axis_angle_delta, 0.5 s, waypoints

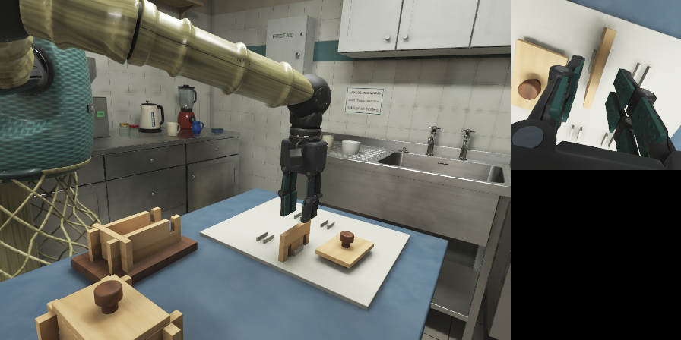R 754 -580 112, 0 0 -100, -65 76 -1, 38. Base. Camera 525 -1144 349, 22 94 -25, 98 -21 4

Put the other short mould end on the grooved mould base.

position: -0.2 0.1 -4.5; rotation: 0.37 0.50 0.78 0.2
base: 0.0 0.0 0.0
